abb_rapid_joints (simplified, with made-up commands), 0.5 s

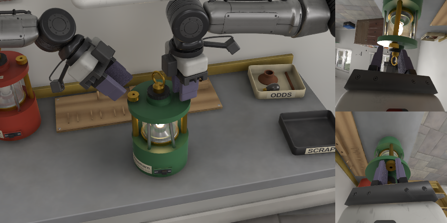R joints 19 28 -86 122 20 -95 -15, 175 -52 198, 0 0 -100, -97 -23 0, 22. L joints 21 48 -79 118 74 -45 -65, 193 84 218, -31 -67 -67, 91 -42 0, 38. Torso joints 646. Base. Camera -558 140 786, 74 -16 -65, -21 -98 0
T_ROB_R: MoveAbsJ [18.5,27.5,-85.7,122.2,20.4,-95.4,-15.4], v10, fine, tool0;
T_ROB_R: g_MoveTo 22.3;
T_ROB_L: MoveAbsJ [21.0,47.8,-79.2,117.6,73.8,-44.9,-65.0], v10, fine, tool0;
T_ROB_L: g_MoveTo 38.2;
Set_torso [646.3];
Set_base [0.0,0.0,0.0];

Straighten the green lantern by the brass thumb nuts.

T_ROB_R: MoveAbsJ [18.5,27.6,-85.6,122.2,20.4,-95.5,-15.3], v10, fine, tool0;
T_ROB_R: g_MoveTo 12.6;
T_ROB_L: MoveAbsJ [19.0,43.4,-79.3,115.5,67.6,-43.3,-59.2], v80, fine, tool0;
